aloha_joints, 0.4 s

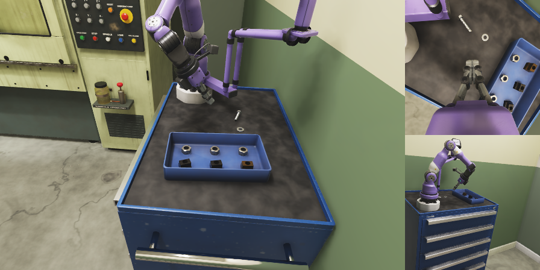R joints -33 20 113 -55 59 81, 105 222 1066, -54 16 -83, 9 99 13, 0. Camera 513 714 1386, -51 -64 -58, -80 60 4
[-0.570, 0.344, 1.978, -0.957, 1.028, 1.408, 0.00]

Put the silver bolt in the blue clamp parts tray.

[-0.869, 0.490, 2.003, -0.948, 0.999, 1.432, 0.00]
